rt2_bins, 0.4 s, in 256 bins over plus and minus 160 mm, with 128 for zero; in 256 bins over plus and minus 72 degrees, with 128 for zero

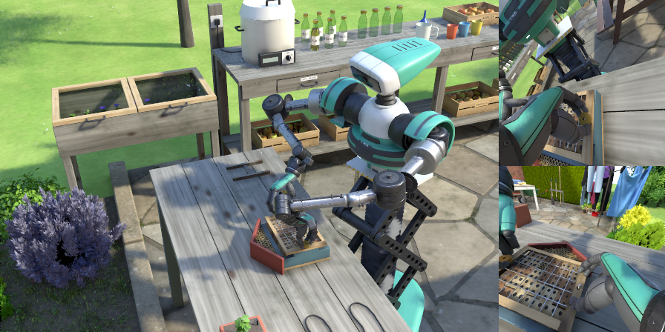R 424 -91 97, 21 46 -86, 95 -30 8, 51, tips 16 14 125, 24 80 125, 6 80 125, -10 40 66, -21 39 60. L 483 103 98, 1 -1 -100, 98 19 1, 20, tips 14 -28 124, 24 -64 126, 6 -63 125, -10 -42 56, -22 -42 51. Base. Camera 1414 1174 1263, -48 -71 -52, -82 57 -4

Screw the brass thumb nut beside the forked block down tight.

0 128 128 128 128 128 128 114 128 128 128 128 128 128 128 128 128 128 128 128 128 128 128 128 128 130 127 129 147 187 128 136 129 129 122 129 128 124 129 128 129 128 128 128 128 128 128 128
